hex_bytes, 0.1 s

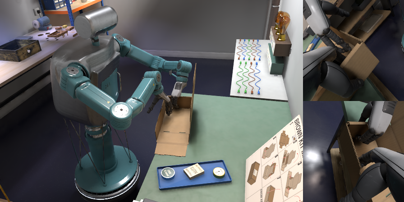R -22 771 1130, -35 93 -14, 86 38 35, 96, tips 15 -13 123, 21 106 124, 4 107 125. L 85 799 1232, 3 100 5, 42 -6 91, 3, tips 20 -37 122, 21 -56 121, 8 -53 125. Base. Camera 1582, -4 52 85, 100 8 0

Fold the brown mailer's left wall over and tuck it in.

8008008008008008000008008008008008008008008008008028027E8800800800F6F7F380E8007FD7E48017F87F4800800800800
